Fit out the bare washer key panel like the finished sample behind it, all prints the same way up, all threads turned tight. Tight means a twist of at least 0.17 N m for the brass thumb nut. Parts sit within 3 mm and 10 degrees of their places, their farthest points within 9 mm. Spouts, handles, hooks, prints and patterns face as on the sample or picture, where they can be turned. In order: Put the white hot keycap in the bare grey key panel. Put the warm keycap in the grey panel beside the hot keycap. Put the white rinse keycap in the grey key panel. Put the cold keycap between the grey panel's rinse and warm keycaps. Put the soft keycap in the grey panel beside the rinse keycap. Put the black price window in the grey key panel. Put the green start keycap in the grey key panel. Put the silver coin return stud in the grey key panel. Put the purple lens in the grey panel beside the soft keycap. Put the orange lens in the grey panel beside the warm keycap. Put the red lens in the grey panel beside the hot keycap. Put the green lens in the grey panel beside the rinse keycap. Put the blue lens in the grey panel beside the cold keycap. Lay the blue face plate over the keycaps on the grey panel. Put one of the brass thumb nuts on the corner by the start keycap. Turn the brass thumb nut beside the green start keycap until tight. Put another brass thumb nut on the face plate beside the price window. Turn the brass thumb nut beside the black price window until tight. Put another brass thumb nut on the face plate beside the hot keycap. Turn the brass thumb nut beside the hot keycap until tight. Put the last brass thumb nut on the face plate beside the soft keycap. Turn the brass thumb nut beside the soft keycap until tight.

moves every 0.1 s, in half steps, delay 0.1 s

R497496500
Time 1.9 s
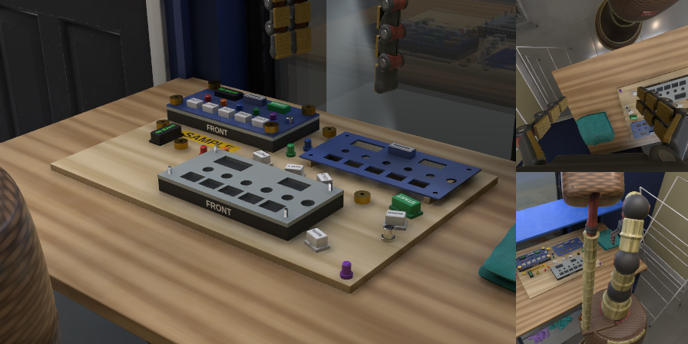C525 R517565445500600500444500583132e431438433

B500497500
B499488500
B497476500
B496465500
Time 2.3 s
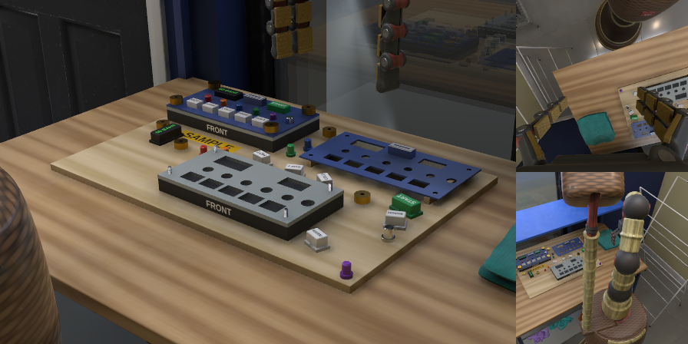C525 R518564444500600500444500583132e432438431

B495455499
B494448499
B494443500
R497498500 B494441500
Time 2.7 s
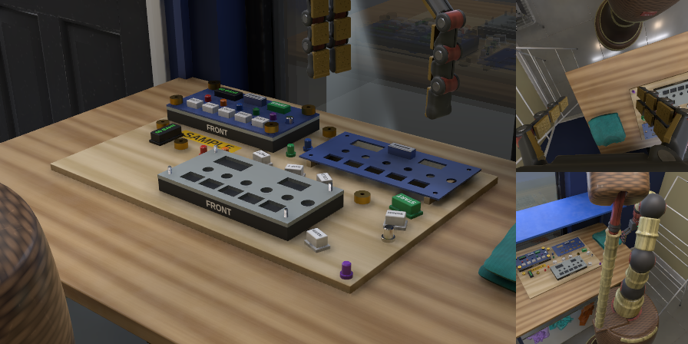C525 R529564423500600500444500583132e442438411

B494442499
B494446499
B495453500
B496462500
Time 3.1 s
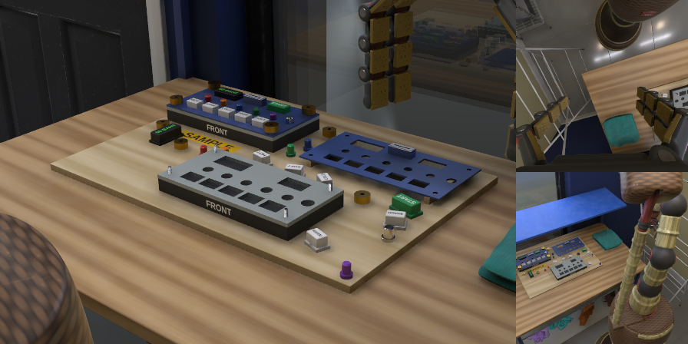C525 R539565403499600501444499583132e453438392

B497473500
B498486500
hold
hold
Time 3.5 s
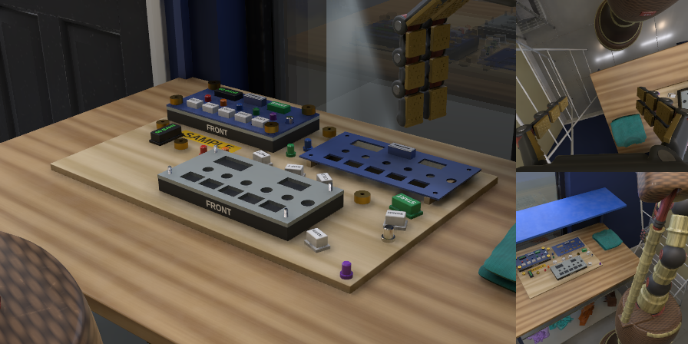C525 R542565397499600501444499583132e456438385

hold
hold
R500498494
R499500498
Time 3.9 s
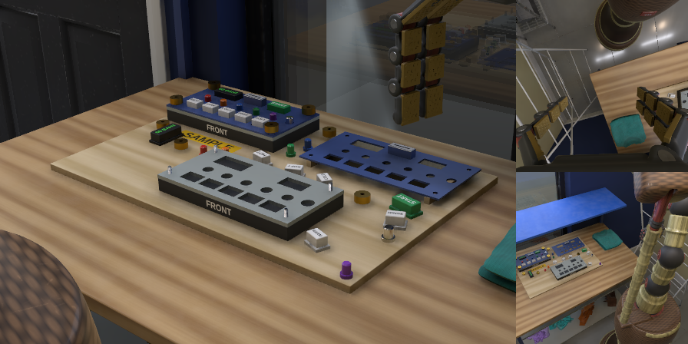C525 R542565398500600500444499583132e456438385

R497508500e504512502
R496520501e504526502
R496534501e504540502
R497542500e507546502
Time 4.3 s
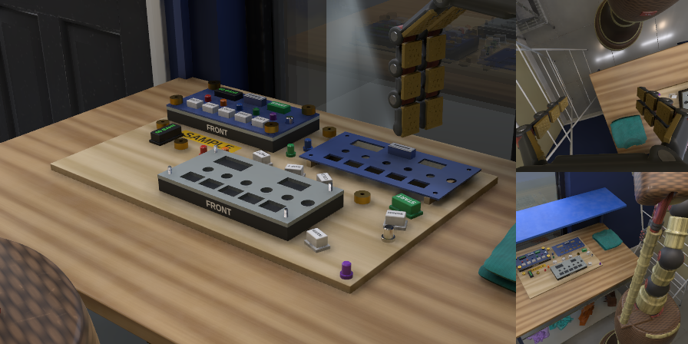C525 R542569398500600500444499583132e456442385

R499552498e510548502
R499552498e510548502
R497546500e507548502
R497540500e504546502
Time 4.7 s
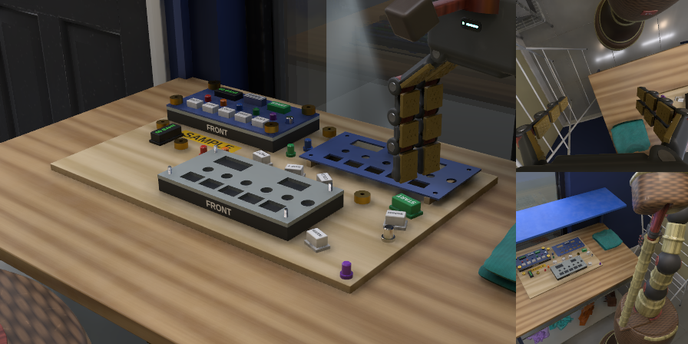C525 R542580398500600500444499583132e457451385

R497540500e504546502
R497538500e504546502
R497540500e504546502
R499542498e506546500
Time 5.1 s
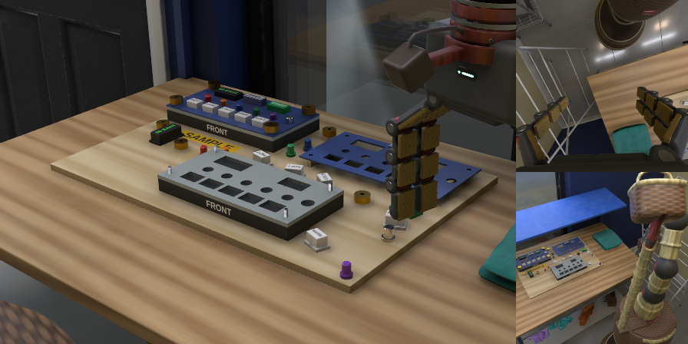C525 R542588398500600500444500583132e457460385

R499544498e507546502
R497540500e504544502
R497538500e504544502
R497536500e504544502
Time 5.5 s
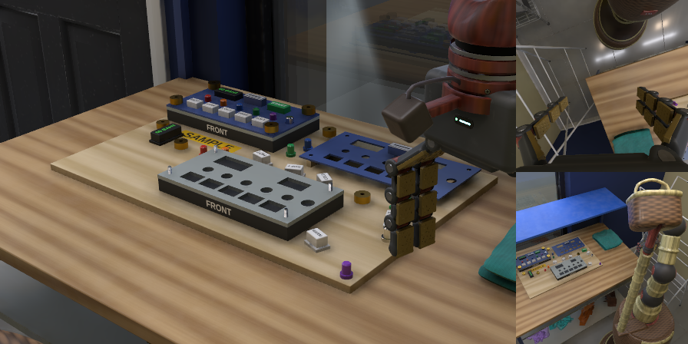C525 R542597398500600500444500583132e457469385

R499540498e506544500
R499538498e504544502
R497540500e504544502
R497538500e504544502
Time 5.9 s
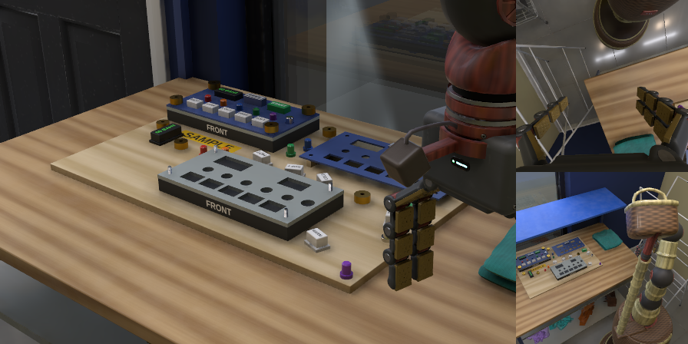C525 R542606398500600500444500583132e457478385

R497534500e503542500
R499524498e498540501
R500512500e498526501
hold
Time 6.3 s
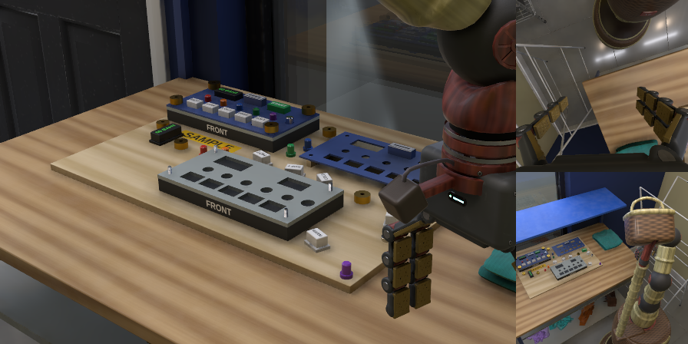C525 R542612398499600500444499583132e456485385

hold
R497498500
hold
hold
hold
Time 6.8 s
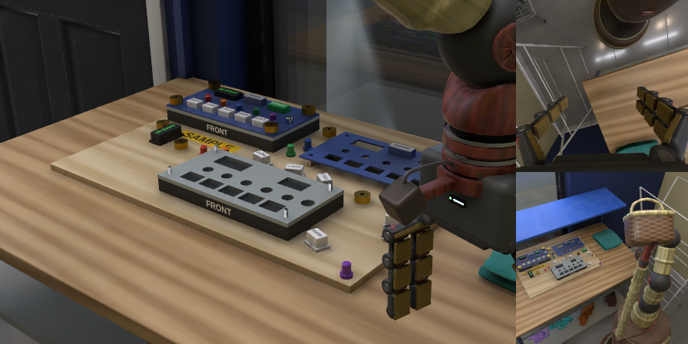C525 R542611398500600500444500583132e456485385

R499496498e501506502
Re497512500
Re494518500
R497498500e496516501
hold
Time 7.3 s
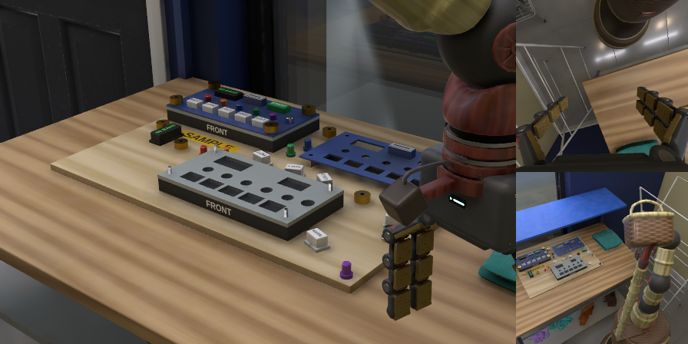C525 R542611398500600500444500583132e454487385

hold
hold
hold
R495498512500492500460
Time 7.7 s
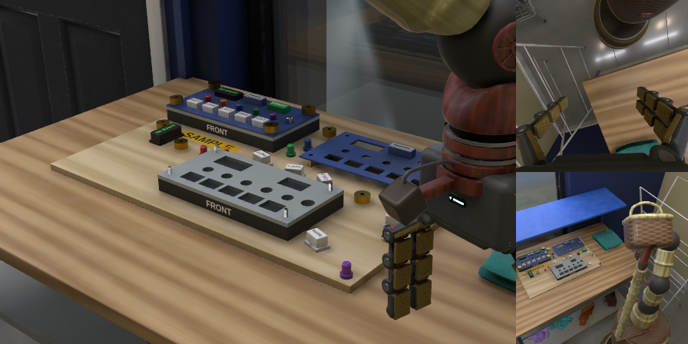C525 R542611398500600500444500583132e454488385

R489498530502484499460
R480500560502468496460
R473500582502456496500
R469500598502446496500
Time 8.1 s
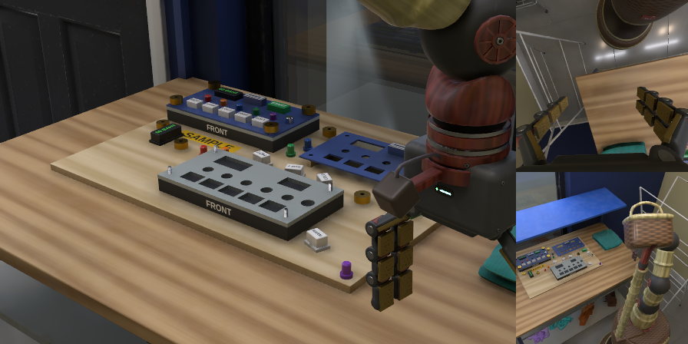C525 R539612408501600501429501570131e452487387

R468500604505442496460
R467502605503440495460
R467502605503442495460
R467502605503442495460
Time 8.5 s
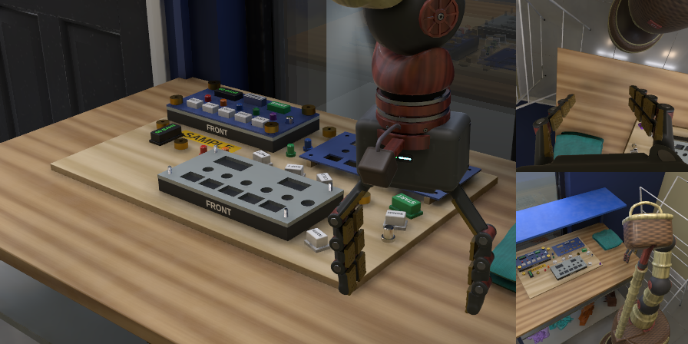C525 R532613429504600502407503537100e449487391

R468500607503442495460
R468502607503440495460
R468502607502440493460
R467502605502440493468
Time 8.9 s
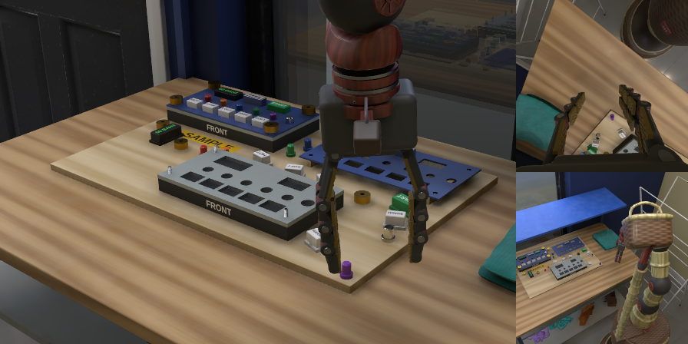C525 R526614451507600505400507496063e449488397

R467500605501442492500
R468500604501442492500
R468502604501440492500
R468500604499440493500
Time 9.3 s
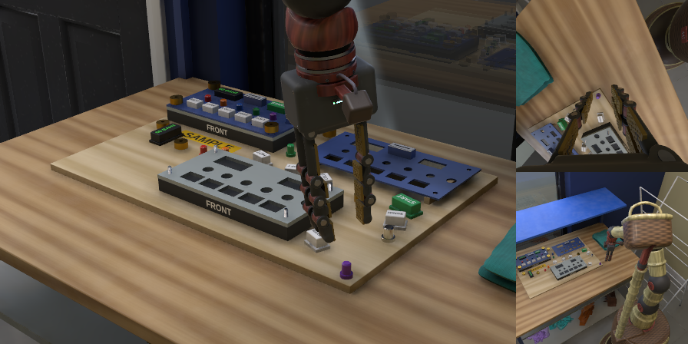C525 R520614472511599507411513457040e450489404

R468502604498442491500
R470500606498442491500
R468502604498442491500
R470502603498442491500
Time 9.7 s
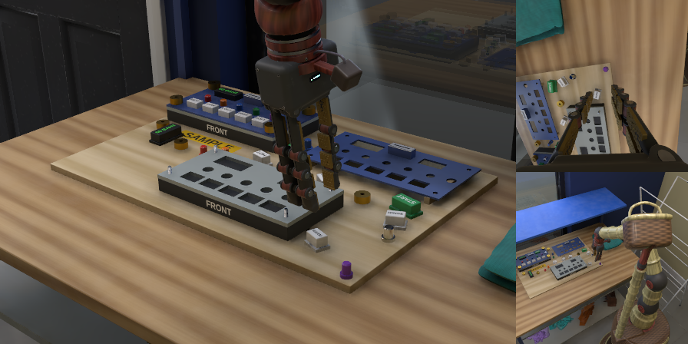C525 R513615493513599509436516425040e451492415

R470502603498442489500
R468500604498440489500
R468500604496440490500
R468500604495442488500
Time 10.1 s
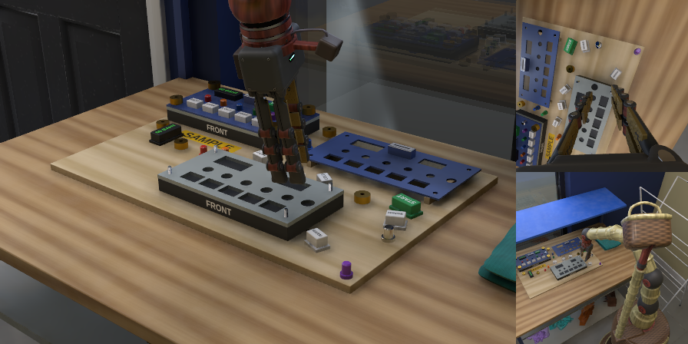C525 R507616515516598512473516405040e451497426

R468500604495444488500
R468500604495444488500
R470500603494442487500
R470502603494442487500
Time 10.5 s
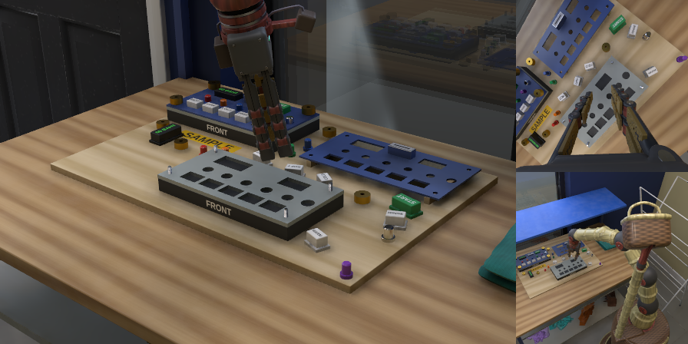C525 R500617536519597514513512402040e451503439

R469500601494444487500
R469500598494446487500
R472500590494450487500
R479498568496462490500
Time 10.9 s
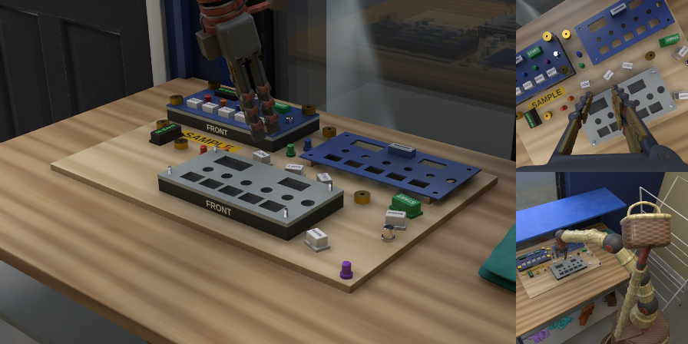C525 R494618556522596516549503413040e449511452

R487498543498476494500
R496494517500488497500
R498494504
hold
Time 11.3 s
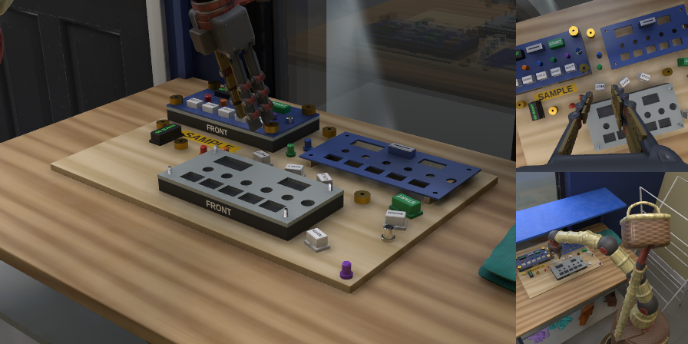C525 R493618563523596517559500419040e449514456

hold
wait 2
R499496496
R499494493
R499492493
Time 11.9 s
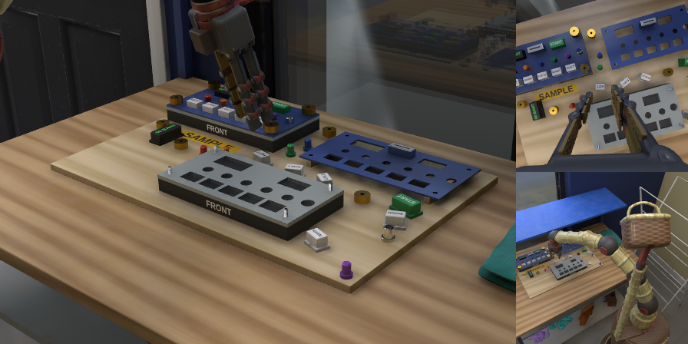C525 R493618563523596518559501419040e449514456

hold
hold
hold
R503504500
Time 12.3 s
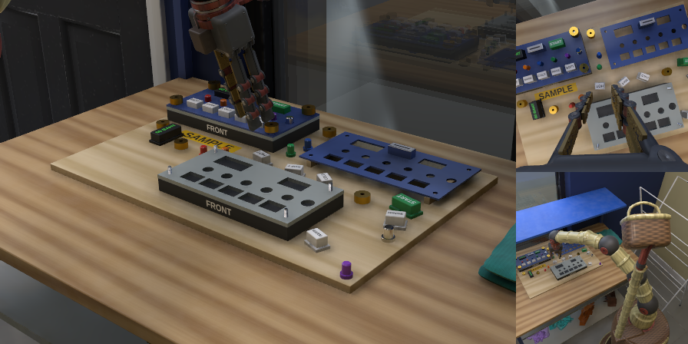C525 R493617562523596518559501419040e448514455

R505514503500500503500
R507530508
R508542512497500503500
R508548512495500504500
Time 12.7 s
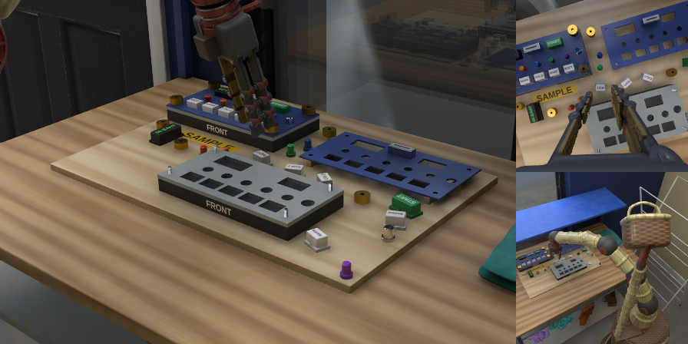C525 R494623564522596517559501419040e450518459

R509546511495500504500
R507534508
R504518505
R500504500
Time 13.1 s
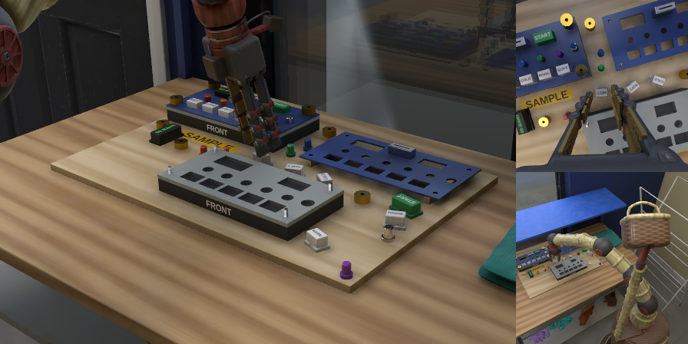C525 R495631566520597514559500419040e452523463

R500498497500500500500
hold
hold
hold
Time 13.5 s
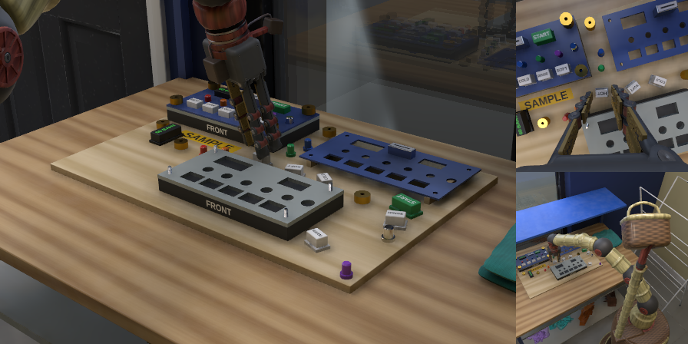C525 R495632566520597514559500419040e452524463

R503506500
R504516502
R504522502
R503516500501500502481
R502504499
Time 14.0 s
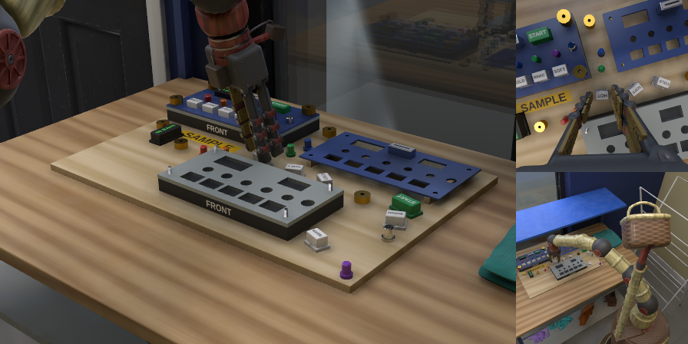C525 R496636567520597514559500419040e453526465

hold
hold
hold
hold
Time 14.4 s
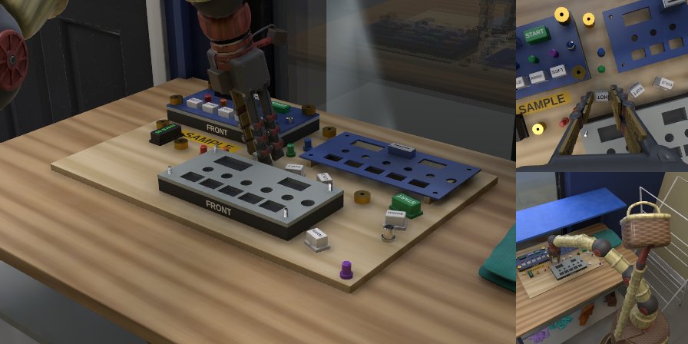C525 R496636567519597515559501419030e454526465

hold
hold
R500496497500500500493
R499488496500500500504
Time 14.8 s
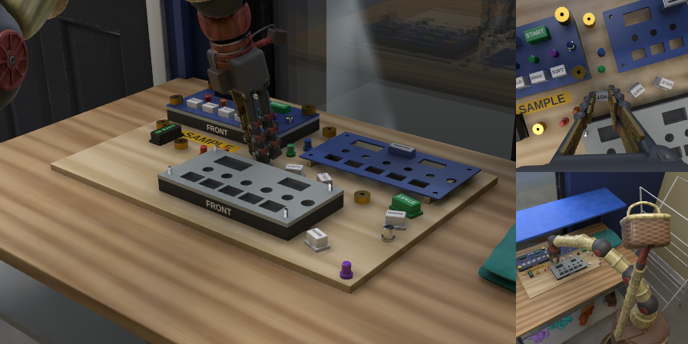C525 R496636567519597515559501419026e454526465

R495478494500504500500
R487460488503518503500
R477448480505538509500
R471452470507566518500
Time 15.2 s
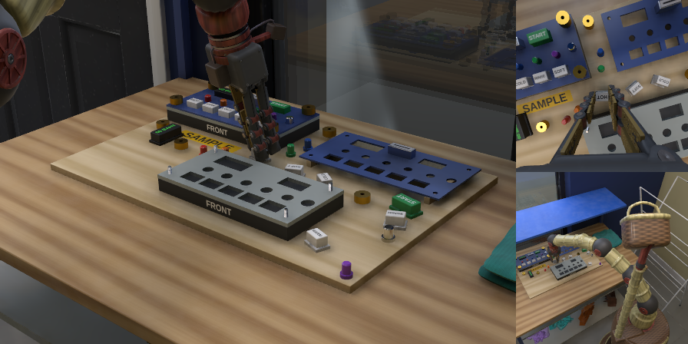C525 R495631566519597514552502415026e452522462

R467466465508590522500
R467482465508604525500
R467490465505608524500
R469496464502608524500
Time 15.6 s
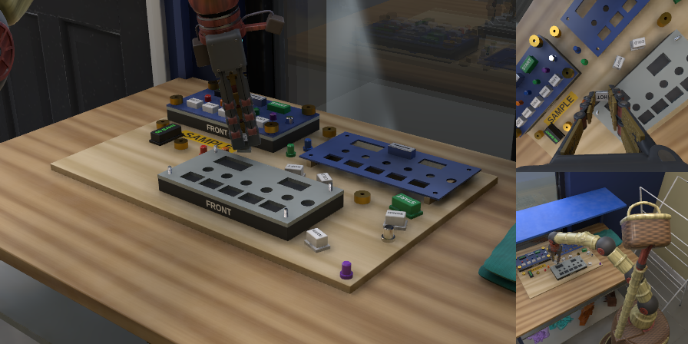C525 R488626560512599510492511401026e451518459

R470494465501608523500
R468494467499608520500
R467496465496608520500
R468496467493608517500
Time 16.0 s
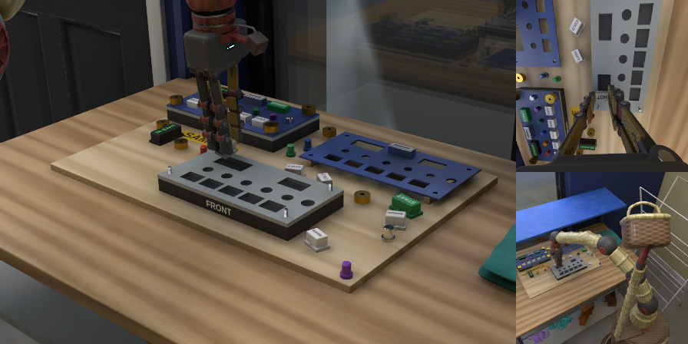C525 R482626553502600505425505434026e451516457

R470494468492610515500
R468496467489610515500
R467498465486608515500
R471496467485602513500
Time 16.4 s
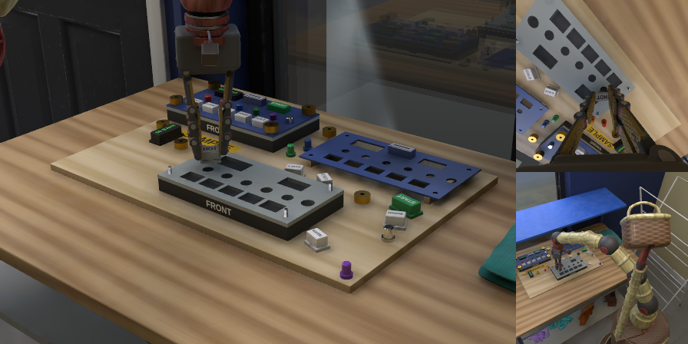C525 R477625548495600500400495495026e450515455

R472494471485594510500
R478496477487574506500
R486496483490548504500
R492496491494524502500
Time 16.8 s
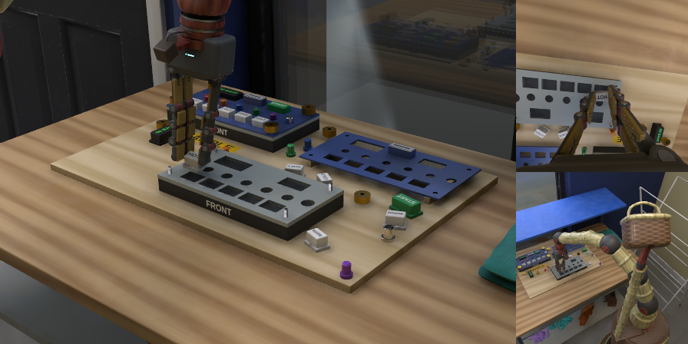C525 R471625542486599496420491560026e450513453

hold
R500496497
hold
hold
R500506497
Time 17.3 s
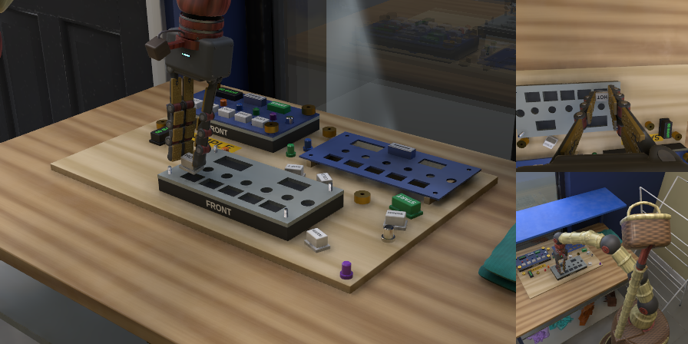C525 R471625541485599495424492565026e451513453

R500514497
R500516494
R499508496
R499500493
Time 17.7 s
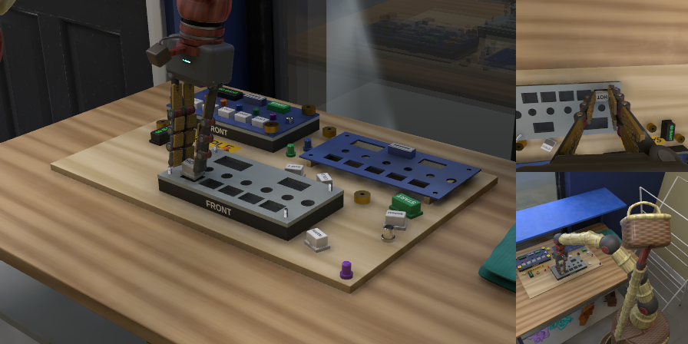C525 R471628541485599495424492565026e451514454

R499498490
R501500492496500501500
R502502499490502501500
R501504502484502500500
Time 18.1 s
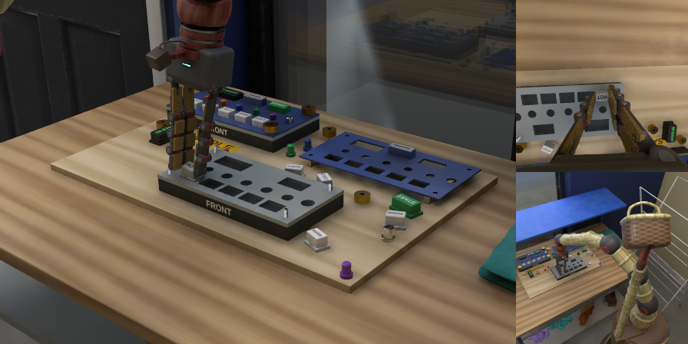C525 R471629541485599494424492565026e451515455

R500506503484500500500
hold
hold
hold
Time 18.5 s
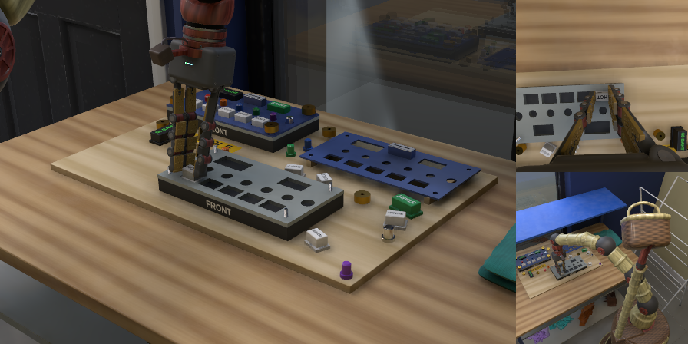C525 R471630542484598485425498566026e452519460

R499498496500500500500
hold
hold
R500498497500500500510
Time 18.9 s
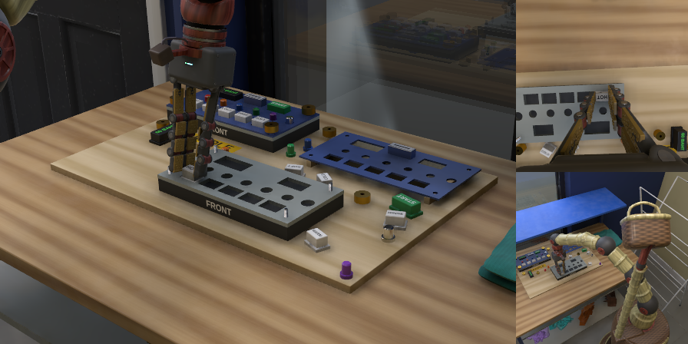C525 R471630541484598485425498566026e452519460

R500496497500500500506
hold
hold
hold
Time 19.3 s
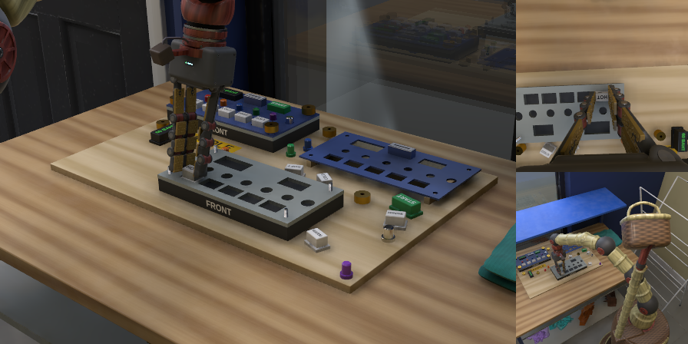C525 R471630541484598485425498566028e452520460

hold
R499492498
R500484500
R510472494503494500500
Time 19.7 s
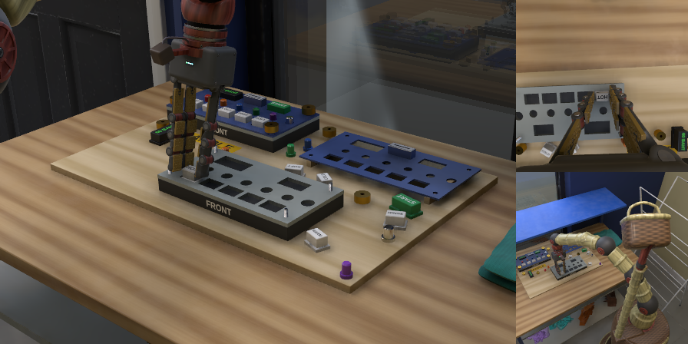C525 R471629542484598485425498566032e452519460

R527462482506484500500
R547462462508468501500
R562474441513454500500
R573486426514442498500
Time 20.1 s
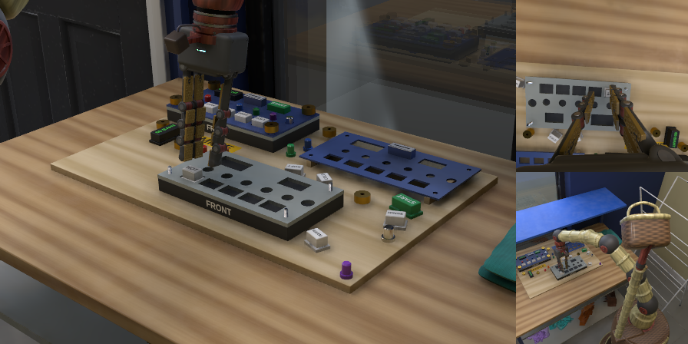C525 R479623535487598488413494549032e454513453

R577492421514438498500
R578494422513436497500
R577498421513438497500
R577496421512438495500
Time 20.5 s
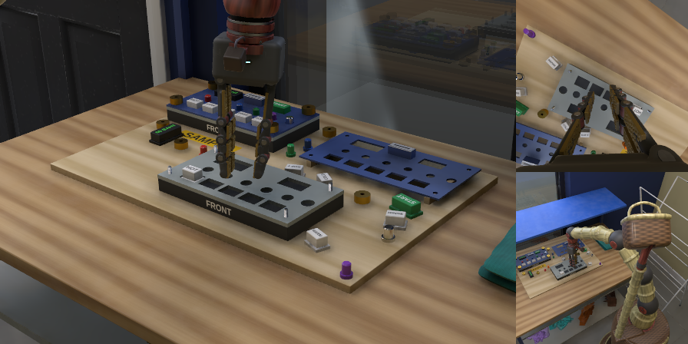C525 R495623520492599494401492507032e457506441

R578496419510436494500
R577500421509436492500
R575508422508438493500
R560522438505450493500
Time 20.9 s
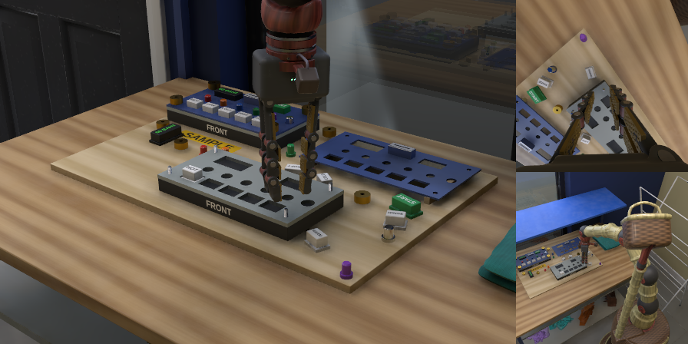C525 R511624504497600499407497464032e461502430

R535538461503470495500
R513544484500486497500
R503534495
R500518497
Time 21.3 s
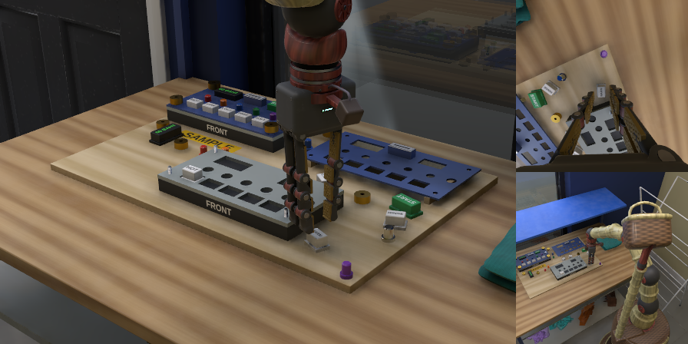C525 R516632500499600500413499451032e464504430

hold
R497498497
hold
hold
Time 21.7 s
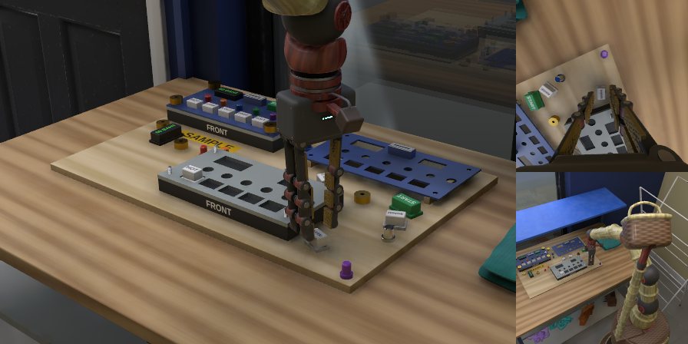C525 R515633499500600500413500451032e464504430

hold
hold
R500508497502502499500
R502518499
R500522497
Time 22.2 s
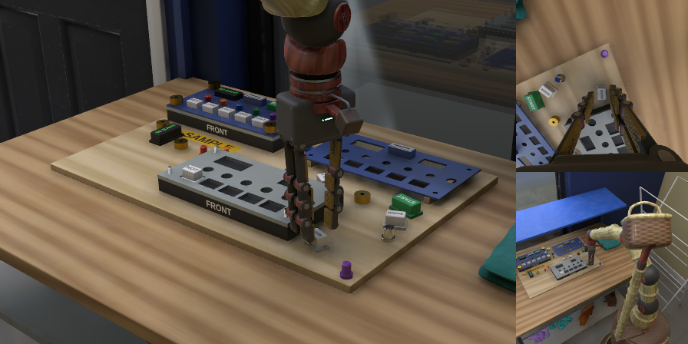C525 R516635499500600500412500452032e464505431

R500514500
R499506498
hold
hold
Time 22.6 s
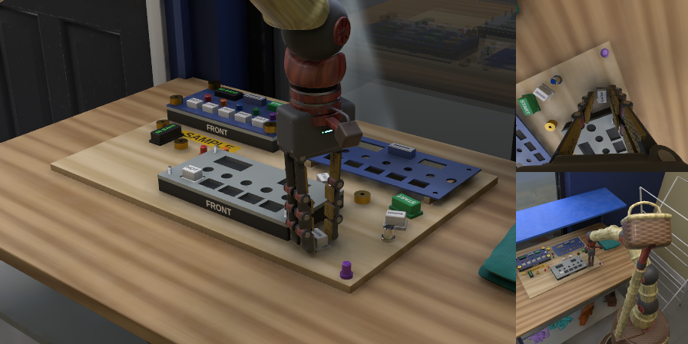C525 R516637500500600500412500452032e465506432

R500496497500500500479
hold
hold
hold
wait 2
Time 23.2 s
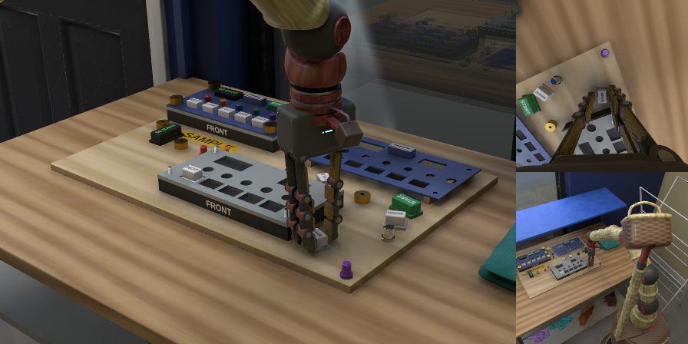C525 R516637500500600500412500452024e465506432

hold
hold
hold
R499496498500500500493
